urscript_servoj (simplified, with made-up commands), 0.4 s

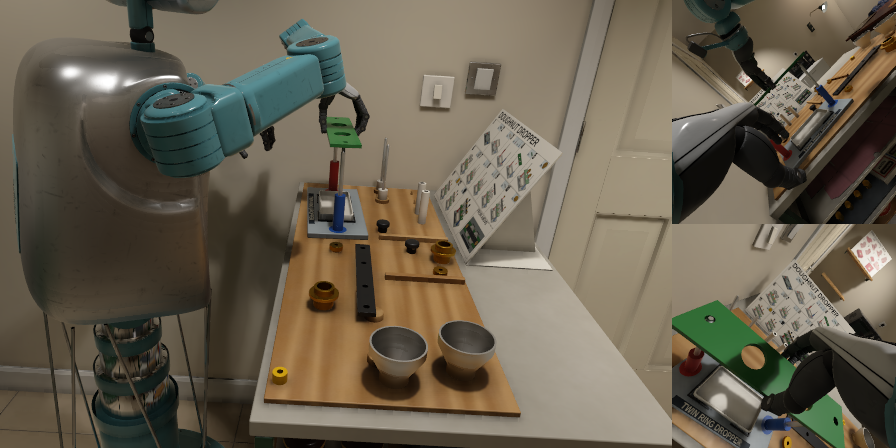R joints 112 -19 -92 57 68 -100 98, 532 106 230, 0 -2 -100, 89 -46 1, 62, tips 14 9 124, 21 85 125, 4 86 125. L joints 4 29 32 134 81 -86 -28, 389 282 142, 30 -30 -90, -64 64 -43, 54, tips 15 -12 125, 21 -81 126, 4 -82 125. Torso joints 299. Base. Camera -124 -943 532, 49 77 -41, 86 -51 7
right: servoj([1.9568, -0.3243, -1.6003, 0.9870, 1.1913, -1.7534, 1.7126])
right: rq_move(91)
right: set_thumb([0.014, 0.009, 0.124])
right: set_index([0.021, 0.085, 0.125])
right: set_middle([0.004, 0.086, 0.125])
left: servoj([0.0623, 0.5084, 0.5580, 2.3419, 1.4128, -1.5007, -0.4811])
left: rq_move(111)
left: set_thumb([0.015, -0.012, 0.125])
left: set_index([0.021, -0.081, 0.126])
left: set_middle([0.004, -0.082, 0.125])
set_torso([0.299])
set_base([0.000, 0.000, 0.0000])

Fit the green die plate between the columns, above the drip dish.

right: servoj([1.9360, -0.3214, -1.6099, 1.0016, 1.1797, -1.7459, 1.7300])
right: rq_move(130)
right: set_thumb([0.016, 0.043, 0.118])
right: set_index([0.021, 0.064, 0.123])
right: set_middle([0.004, 0.073, 0.123])
left: rq_move(110)
left: set_thumb([0.016, -0.012, 0.125])
set_base([0.000, 0.000, -0.0001])
